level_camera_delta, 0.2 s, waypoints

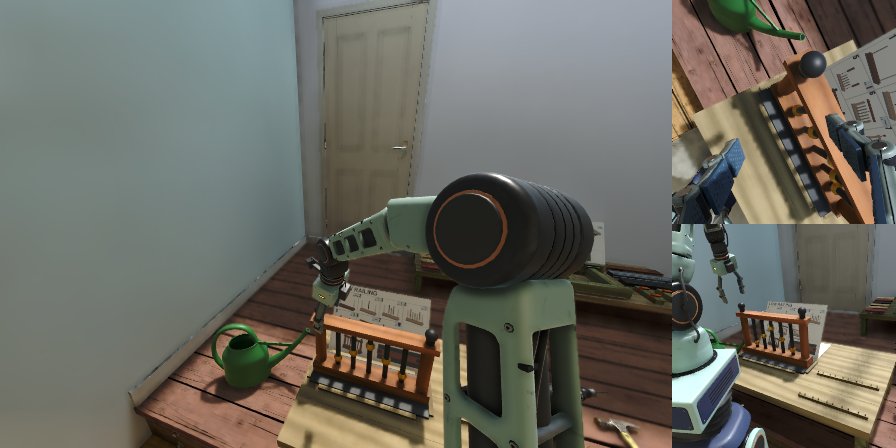R -25 493 549, -8 95 31, 47 -24 85, 90. Base. Camera 1067, 0 34 94, 100 0 0

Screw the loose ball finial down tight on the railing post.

R502499492502500501500 B500500500
